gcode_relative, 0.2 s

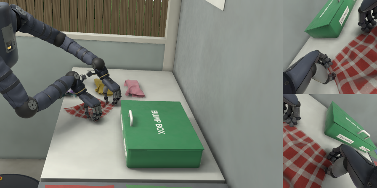R 499 37 15, -1 1 -100, 97 -25 -1, 28, tips 15 24 125, 21 68 125, 4 67 125, -13 65 122, -27 65 109. L 575 226 16, 0 0 -100, -87 50 0, 26, tips 15 -25 124, 21 -66 125, 4 -65 125, -12 -65 122, -28 -65 109. Base. Camera 684 -1540 832, 3 92 -39, 100 0 8

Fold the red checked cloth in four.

T1 G91 G1 X1.0 Y-1.0 Z0.1 A0.0 B0.0 C0.0 S20.5
T1 M100 (thumb) -0.1 2.4 0.1
T1 M100 (index) 0.0 -2.2 0.0
T1 M100 (middle) 0.0 -2.4 0.0
T1 M100 (ring) 0.0 -3.0 0.0
T1 M100 (little) 0.0 -2.4 0.0
T2 G91 G1 X1.2 Y-0.6 Z0.0 A0.0 B0.0 C0.0 S17.9
T2 M100 (thumb) 0.0 -2.1 0.0
T2 M100 (index) 0.0 2.8 0.0
T2 M100 (middle) -0.2 2.9 0.0
T2 M100 (ring) 0.0 3.6 0.0
T2 M100 (little) 0.0 3.1 0.0
